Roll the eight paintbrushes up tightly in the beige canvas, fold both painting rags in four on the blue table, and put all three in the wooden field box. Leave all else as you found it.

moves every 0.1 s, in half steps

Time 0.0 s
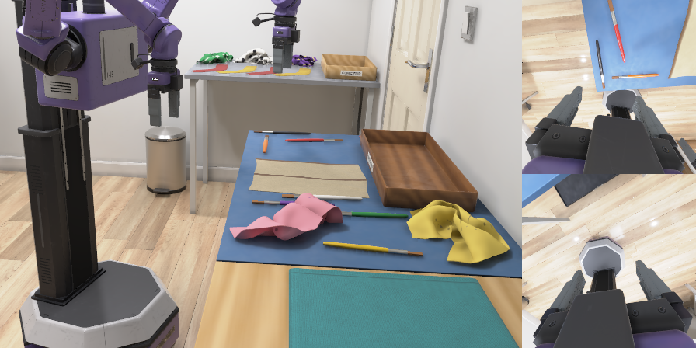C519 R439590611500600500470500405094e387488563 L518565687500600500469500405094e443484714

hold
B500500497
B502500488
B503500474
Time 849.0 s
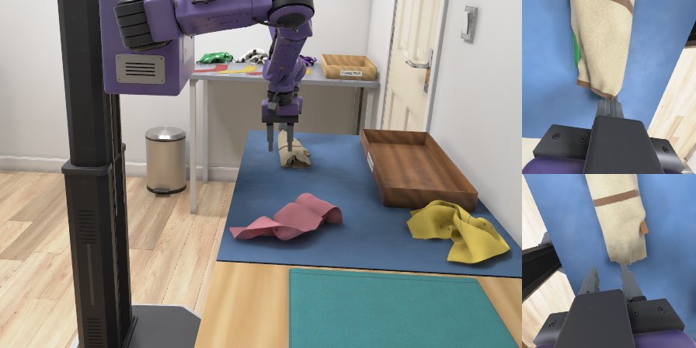C519 R516606610506600507600495496041e513506535 L520616671493599490400493505003e491488701

L470490502494498505500
L470490502494498505500
L473490502494500505500
L482492500494500505500
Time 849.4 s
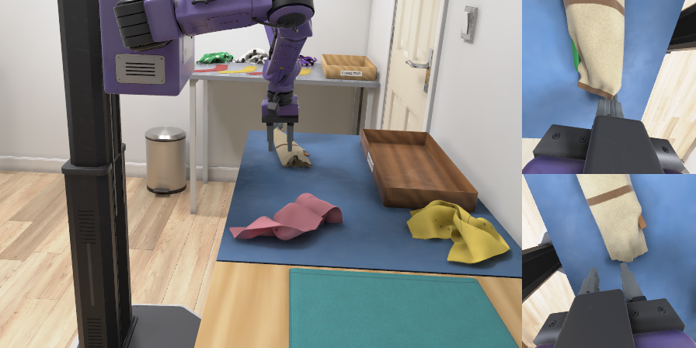C519 R516606610506600507600495496041e513506535 L515614671490599486401491505003e487487705

L489496499
L496498498497500503500
hold
hold
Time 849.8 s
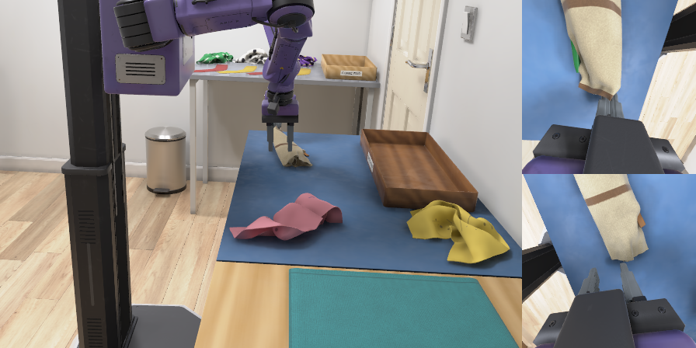C519 R516606610506600507600495496041e513506535 L514614671489598485401489505003e486488707

hold
hold
hold
L500496500
L500494500
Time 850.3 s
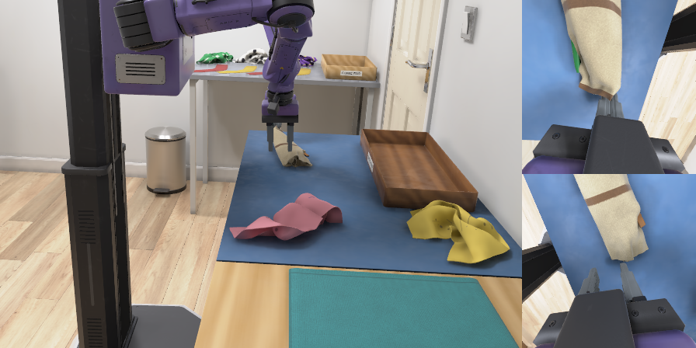C519 R516606610506600507600495496041e513506535 L514613671489598485401489505003e486488707

L500486500
L500482497497500500500
L502476496
L502474496
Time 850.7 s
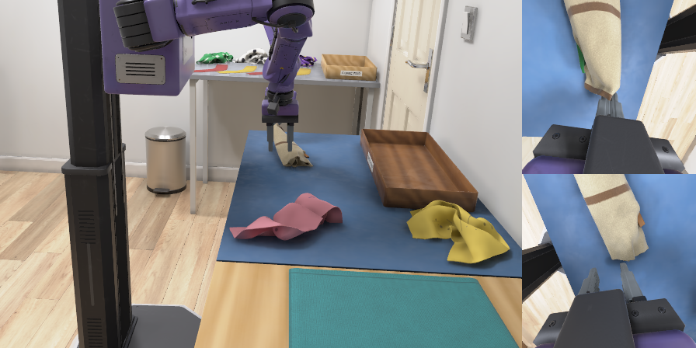C519 R516606610506600507600495496041e513506535 L514610671489598484401490505003e484486708

L505474496
L505474496498500501500
L506474495
L508474493497500500500
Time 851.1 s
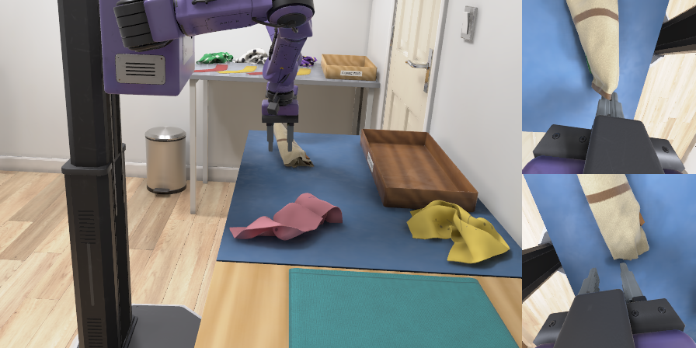C519 R516606610506600507600495496041e513506535 L515606670489598483401489505003e481484708

L509474495
L510474494497500500500e485496510
L510474494e488498511
L510476494e489498509
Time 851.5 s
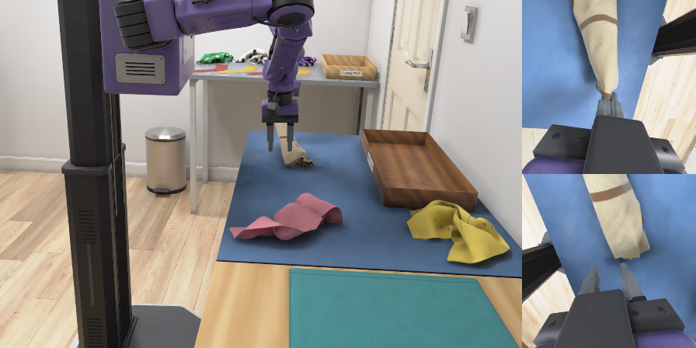C519 R516606610506600507600495496041e513506535 L517601669489598482401490505003e479483710

L510478494497500500500e491496505
L510480494496498501500e491498505
L509482495e491500505
hold
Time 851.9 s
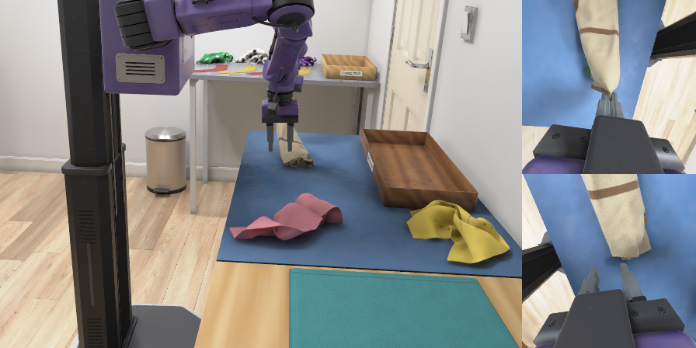C519 R516606610506600507600495496041e513506536 L518598668489597480401489505003e477483710

L502494499
hold
hold
hold
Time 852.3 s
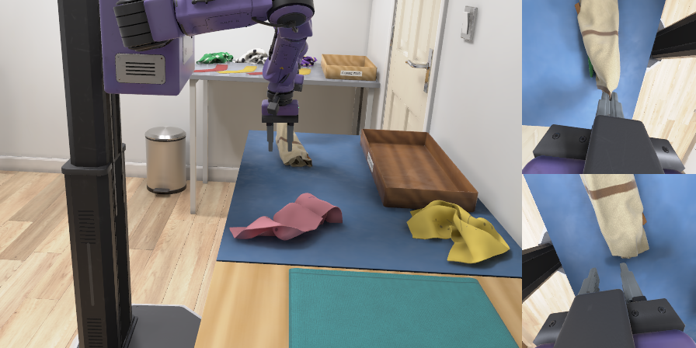C519 R516606610506600507600495496041e513506536 L519598668489597480401489505003e477483711

hold
hold
R500498497 L504500499
R500496497 L508502501
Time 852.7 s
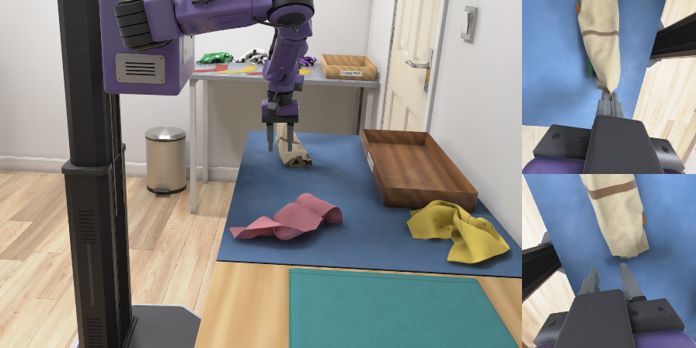C519 R516606610506600507600495496041e513506535 L519598668489597480401489505003e477483711

R503494497503500500500 L517504501500500497500
R505494496504500499500 L523508502
R507492496507500499500 L528510505502500496500
R510492496e500506479 L531512505503500497500
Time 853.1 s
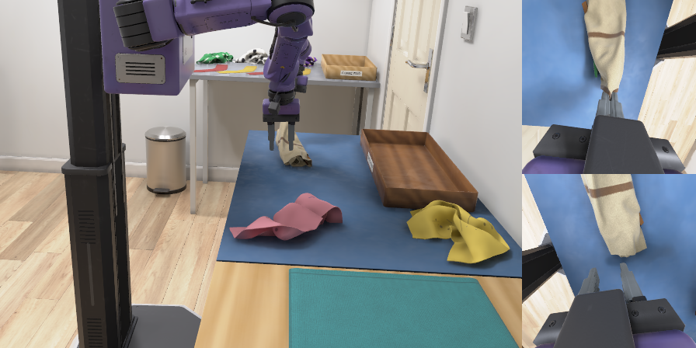C519 R517605610506599510600494496041e512506533 L523599669490597480401491505003e479484710

R513494497506500500500 L529514506503500497500
R513496497506500500500 L529518506503500497500
R514496498507500499500 L528520508503500497500
R516496500507500499500 L526522509503500495500
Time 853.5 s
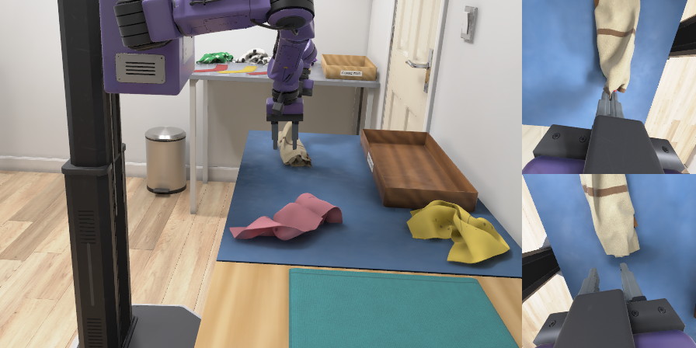C519 R519604609506599513600495495041e512507530 L528602670491598482400492505003e483486708

R517496498507500499500 L525522507
R517498498507500499500 L523524509503500495500
R516498500 L522526507
R513500499506498500500 L521526509505500496500
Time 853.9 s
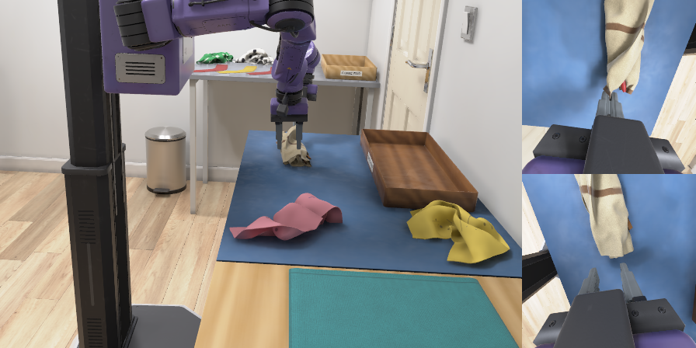C519 R522604609506598517600494495041e512508527 L532607671493598483400494505003e486489707

R510500499506498500500 L517528507
R507500499507500499500 L512526505505500496500
R506498500 L508522503
L504516502
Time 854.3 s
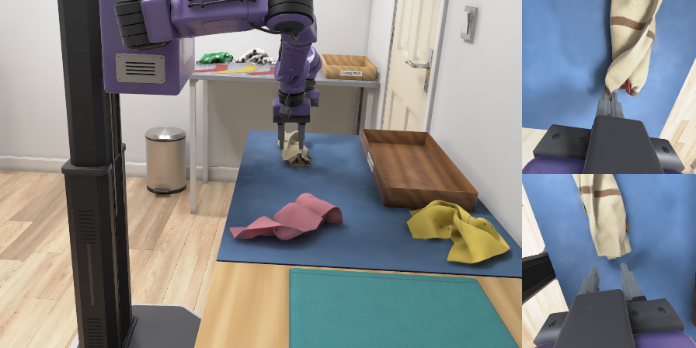C519 R523604609506598520600494495041e512509525 L534611672495599486400496505003e490491705

L501508502500500497500
R500500500
hold
hold
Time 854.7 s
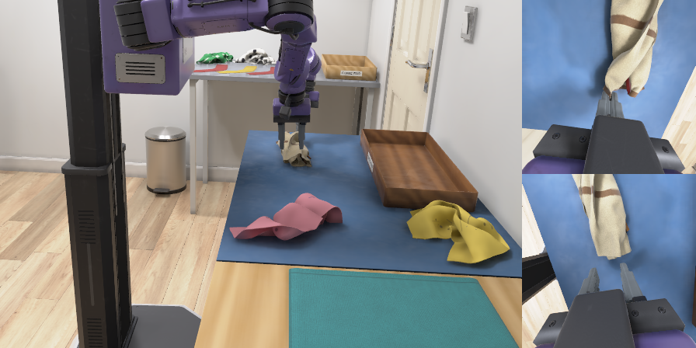C519 R523604609507598520600494495041e512509525 L534612672496599486400497505003e490491705

hold
hold
R498500501499498498500
R497500505497498497496
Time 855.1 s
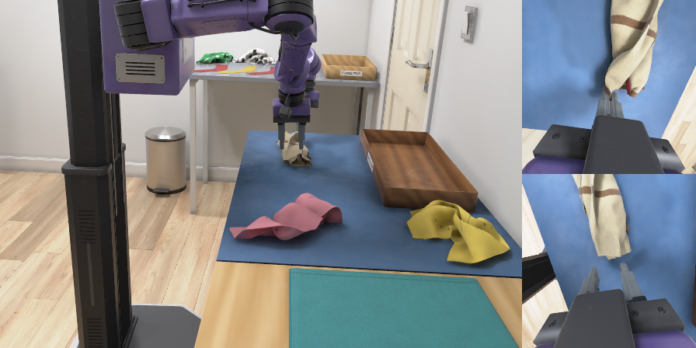C519 R523604609507598520600494496041e512509525 L534612672496599486400497505003e490491705

R492504512493496495500
R489508518489496494500
R487514522488494492500
R485518526486494491496
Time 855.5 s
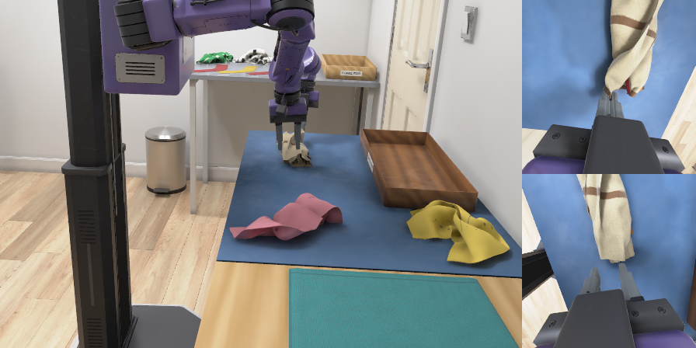C519 R522605612510598515600491498037e513508531 L534612672496599486400497505003e490491705

R485522526486492491500e503508558
R487526525485494492496
R490530525485494492500
R490534522486494491500
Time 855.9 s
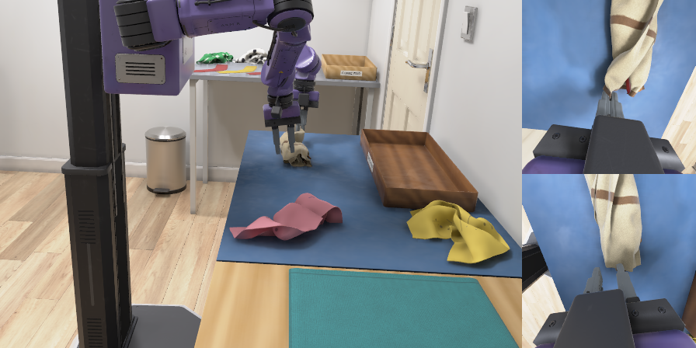C519 R519610616515599506599485504029e513509541 L534612672496599486400497505003e490491705

R493538519486492491500
R493538514488494492497
R495532510489494494500
R498524504
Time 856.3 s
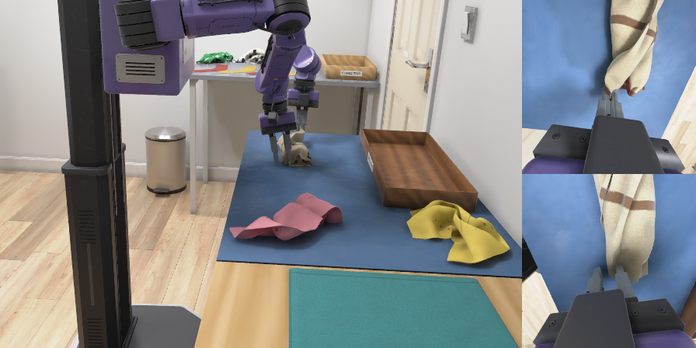C519 R518616619519598501598481508026e512512551 L534612672496599486400497505003e490491705

R500514503496498495500
Re500508503
hold
hold
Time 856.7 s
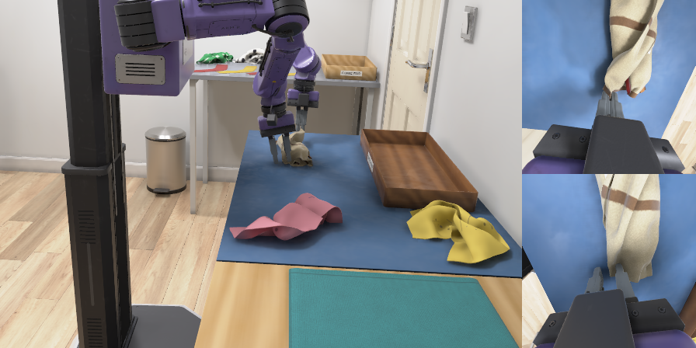C519 R518617619521598499597480509026e512513553 L534612672496599486400497505003e490492705

L500500500
R499500498
hold
hold
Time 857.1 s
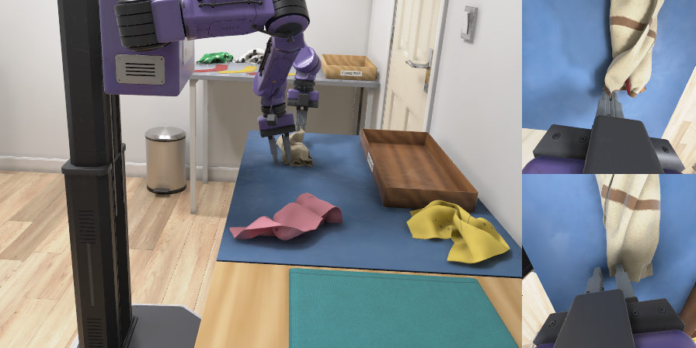C519 R518617619521598499597480509026e512513552 L534612672496599486400497505003e490492705

hold
R503500500500500500496
hold
R503500500500500500496
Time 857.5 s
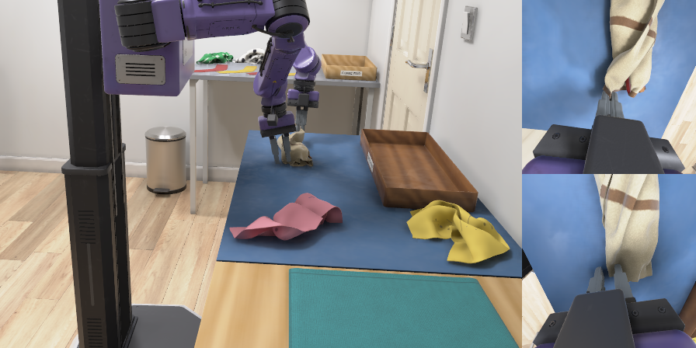C519 R519617619521598499597480509022e512513552 L534612672496599486400497505003e490492705

R503500500
R504500502500500500496
R504502502
R504502502500500500497
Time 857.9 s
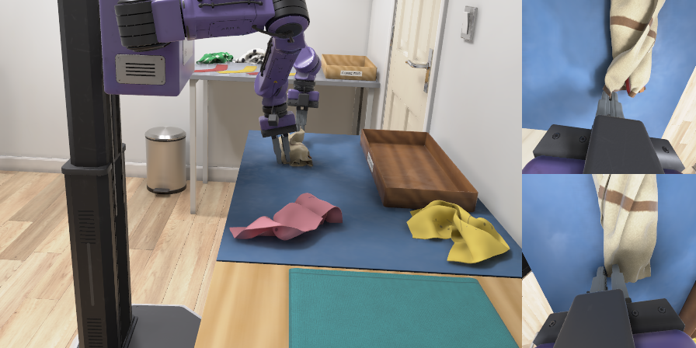C519 R519618619521598499597480510011e512513552 L534612672496599486400497505003e490492705

hold
R503500500500500500497
hold
R500500500500500500497
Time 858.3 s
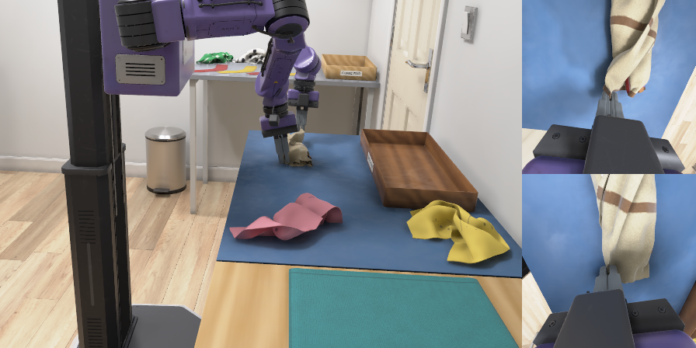C519 R520618619521598499597480510002e512514553 L534612672496599486400497505003e490492705

hold
hold
hold
hold
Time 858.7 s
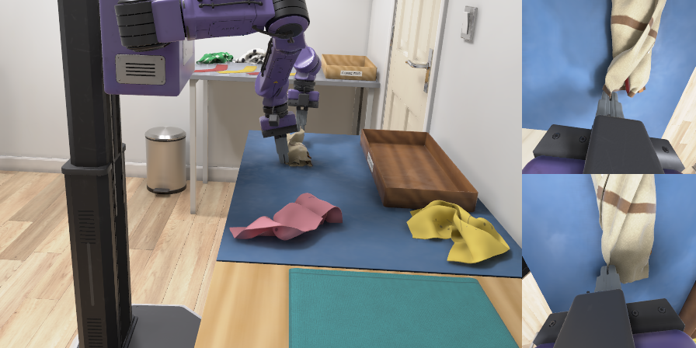C519 R520618619521598499597480510002e512514553 L534612672496599486400497505003e490492705

R500500500500500500506
R500498500
R500494500501500502500
R502488499500500503500 L500498500
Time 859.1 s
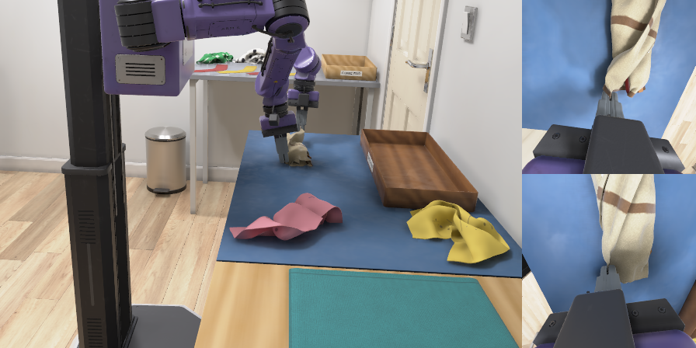C519 R520617619520598499598480510002e512513552 L534612672496599486400497505003e490492705

R504478499501500504500 L501496502
R506470498500500506500 L501494502
R510460499501500507500 L504492502
R514458498499500508500 L504492502
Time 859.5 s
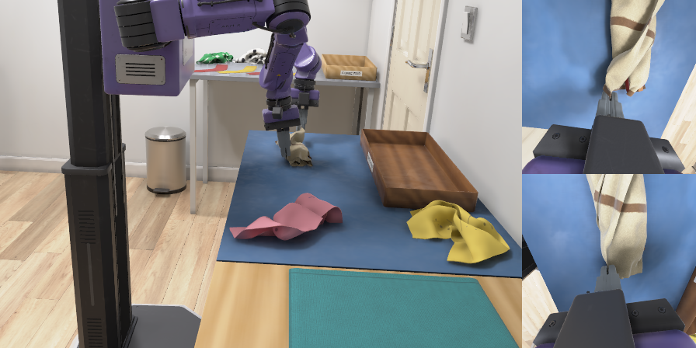C519 R521612619517599500598483509002e512511550 L534611673496599486400497505003e489491705

R521458497501500507500e503490476 L507492502
R529462496 L507494502502500499500
R539466496 L510494502500500497500
R546472497 L511496501
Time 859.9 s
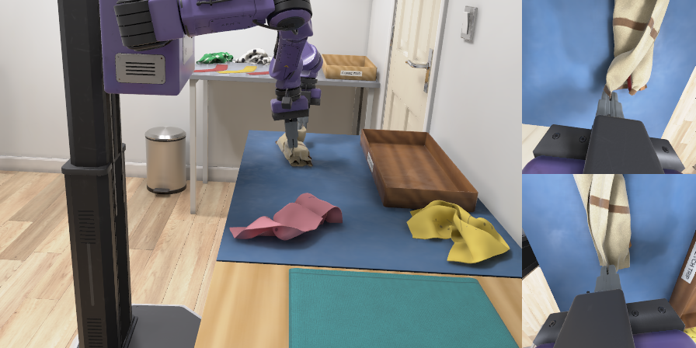C519 R526606619514599500599486509002e512509547 L536610673497599486400498505003e489491705

R550476496 L513496502499500496500
R554482498 L513498502499500496500
R554492498e503516497 L515500502500500494500
R552500499 L515500502
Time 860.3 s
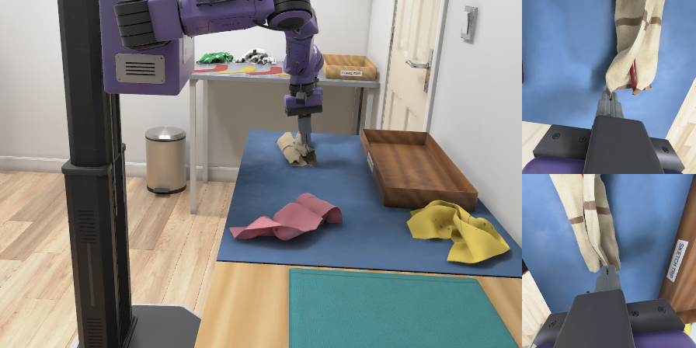C519 R535603619514599500599486510002e512509546 L538609674500599486400500505003e489491705

R551508498 L517504501500500494500
R551512498 L517506501
R551516498 L517508501499500496500
R548520500 L516508500499500496500
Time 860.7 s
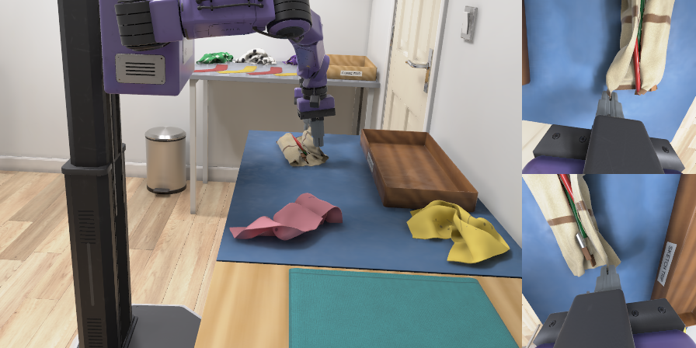C519 R544605618514599500599486510002e513513546 L541610674502599485400502505003e490492705

R545524500 L516510500500500494500
R540528500 L514512501500500494500
R534530500e501536513 L513514499500500494500
R528530499e499536511 L508514501499500496500e504506499
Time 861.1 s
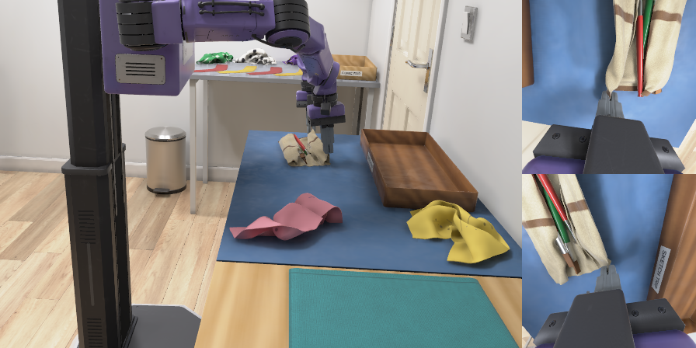C519 R550610618514599500599486510002e513518549 L543613674505599486400505505003e491493704

R521524500 L506510500e504510502
R513516499 L504506502500500497500e503506503
R506510500
hold
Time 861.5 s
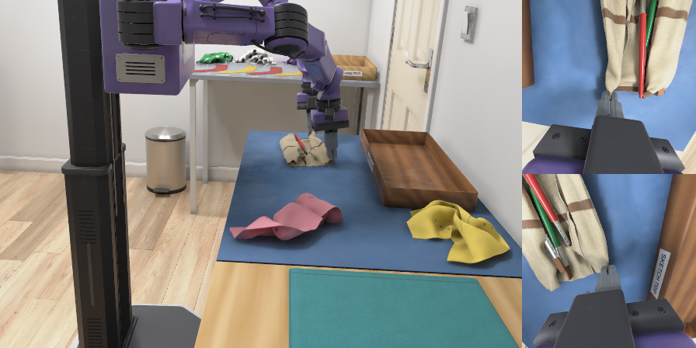C519 R553613619514599500599486509002e513522550 L544614674506599485400507505003e492495705

hold
hold
hold
hold
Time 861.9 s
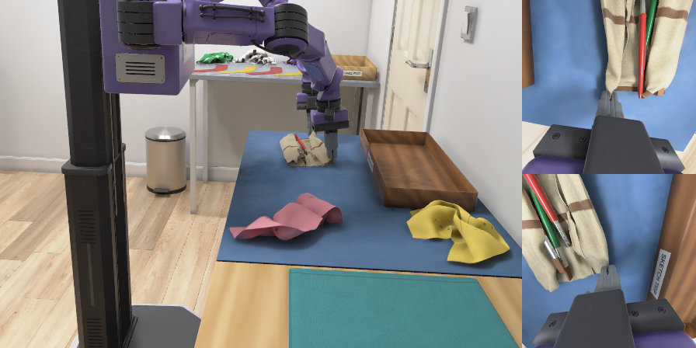C519 R553613619514599500599486509002e513522550 L544614674506599486400507505003e492495705

hold
hold
hold
hold
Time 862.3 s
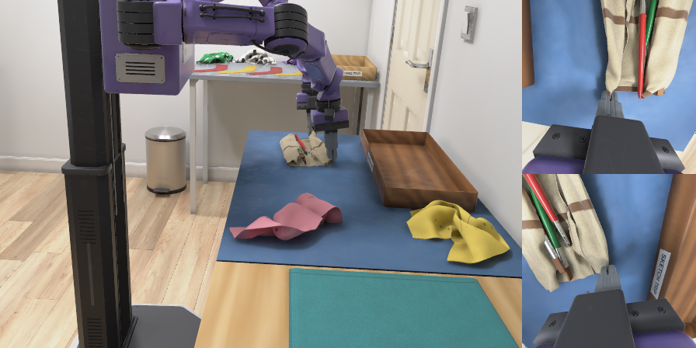C519 R553613619514599500599486509002e513522550 L544614674506599486400507505003e492495705

hold
hold
hold
hold
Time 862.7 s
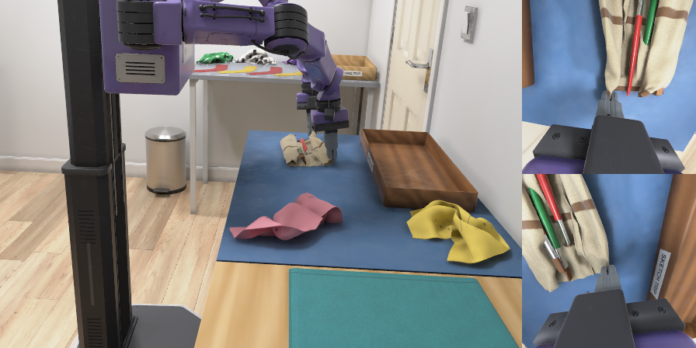C519 R553613619514599500599486509002e513522550 L544614674506599486400507505003e492495705

hold
hold
hold
hold
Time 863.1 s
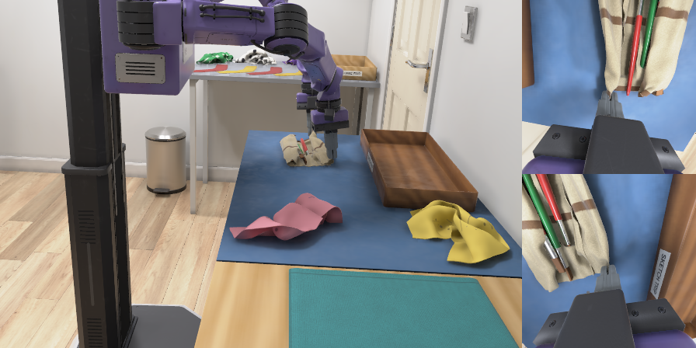C519 R553613619514599500599486509002e513522550 L544614674506599486400507505003e492495705

hold
hold
hold
hold
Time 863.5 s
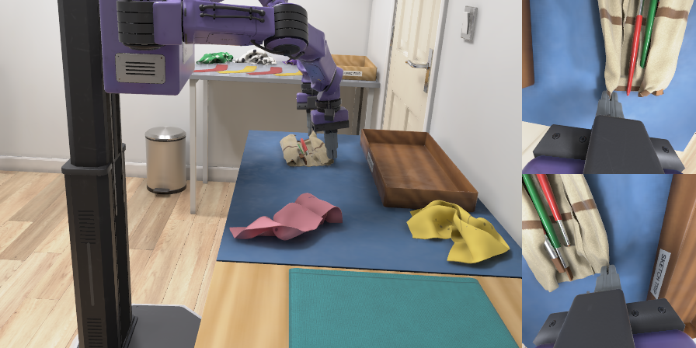C519 R553613619514599500599486509002e513522550 L544614674506599486400507505003e492495705

hold
hold
hold
hold
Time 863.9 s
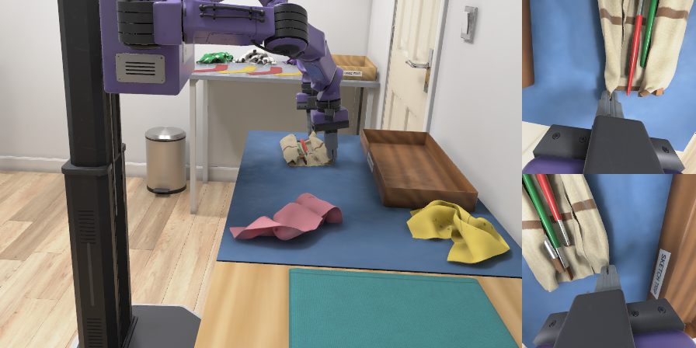C519 R553613619514599500599486509002e513522550 L544614674506599486400507505003e492495705

hold
L507504499
L514510498
L519514497
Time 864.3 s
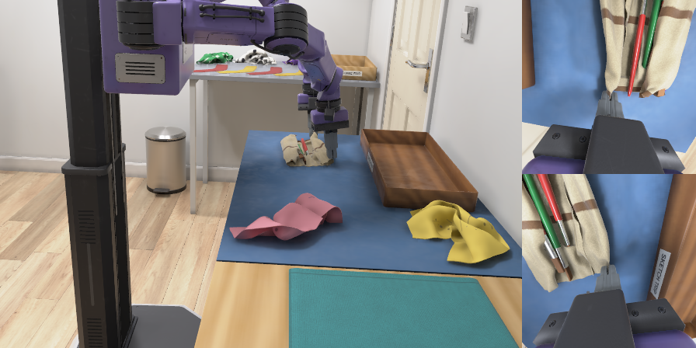C519 R552613619514599500599486509002e513522550 L545615674506599486400507505003e493495704

L519514497500500500506
L516510500
L513504499500500500510
L511500501
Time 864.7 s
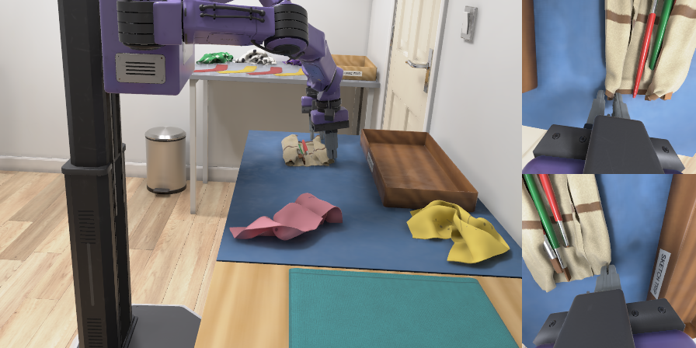C519 R553613619514599500599486509002e513522550 L548616674506599486400507505018e494498704

L511498504
L510494505
L504488505500498500500
L495478504501496502500
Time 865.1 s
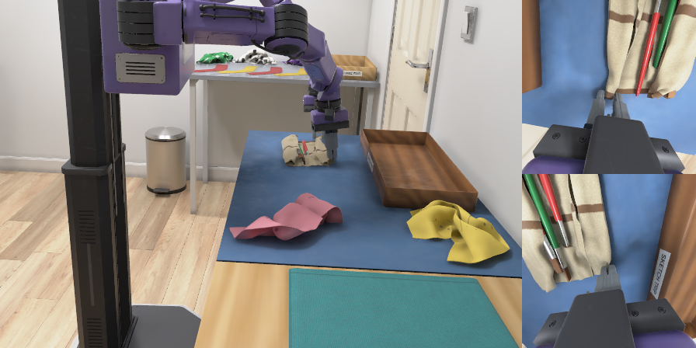C519 R553613619514599500599486509002e513522550 L549615674506599486400506504018e494498704

L488468505501496504500
L479468503501494504500
L470472499501494504500
L461482494502494506500
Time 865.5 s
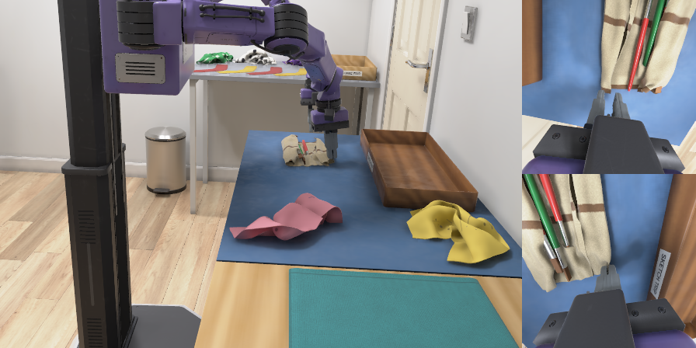C519 R553613619514599500599486509002e513522550 L545610675504599486400504501018e492494704

L458490491502494506500
L457498487502494506500
L458506486502494506500
L463516485502494506500
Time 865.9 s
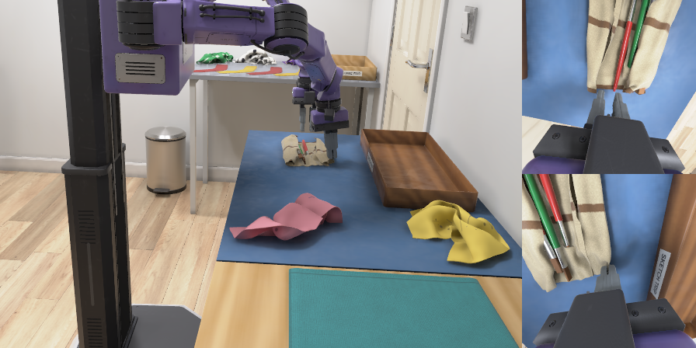C519 R553613619514599500599486509002e513522550 L539610673502599488400502498018e491490703

L470524487502494506500
L480524489
L491520492501496502500
L496512495501498502500
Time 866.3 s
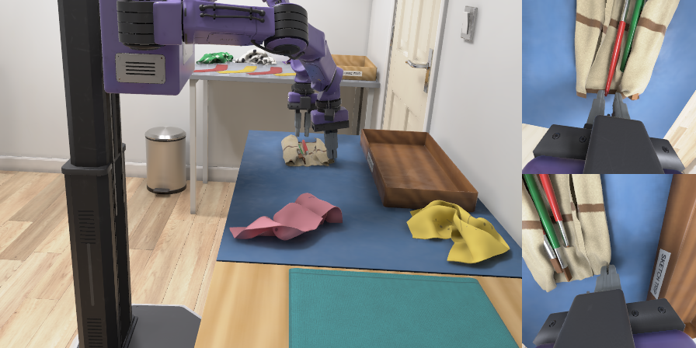C519 R553613619514599500599486509002e513522550 L535614671500599489400499495018e493490700

hold
hold
L500500500
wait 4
L500504500
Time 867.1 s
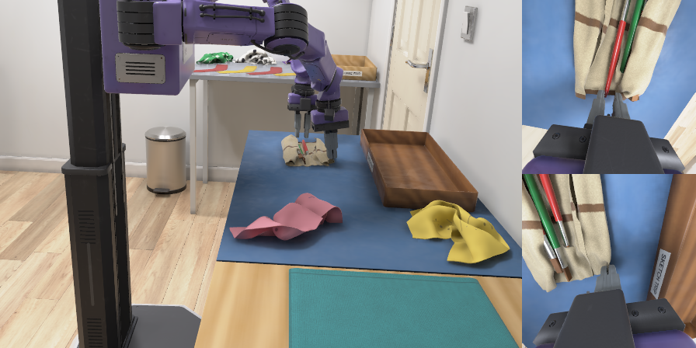C519 R553613619514599500599486509002e513522550 L535614671499599489400499494018e494490699

L501510502503500500497
L504514502504500499500
L504518502507500499500
L504516502507500499500
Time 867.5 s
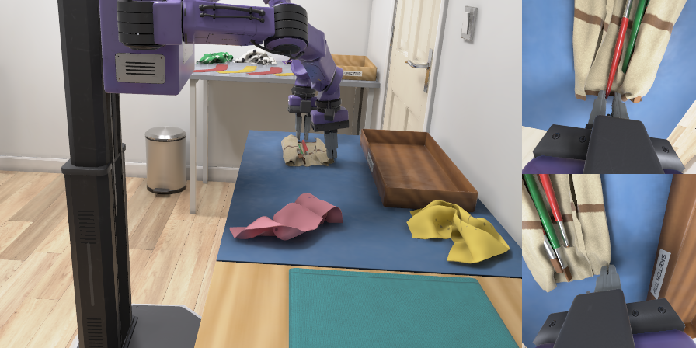C519 R553613619514599500599486509002e513522550 L535616671499600491400499494015e496491697

L504514502
L501510502504500499500
L501506502
hold
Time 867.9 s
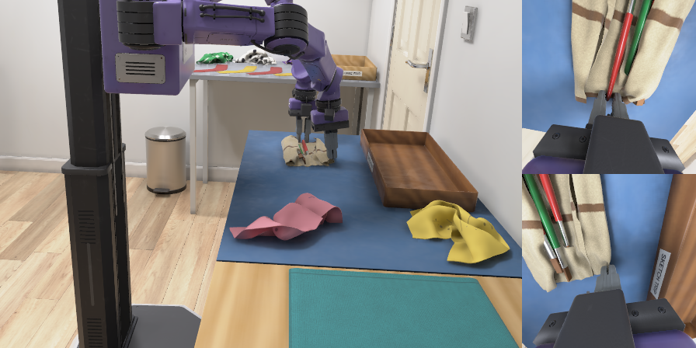C519 R553613619514599500599486509002e513522550 L536618671500600494400499494015e498491695

L500500500500500500495
hold
L500500500500500500497
hold
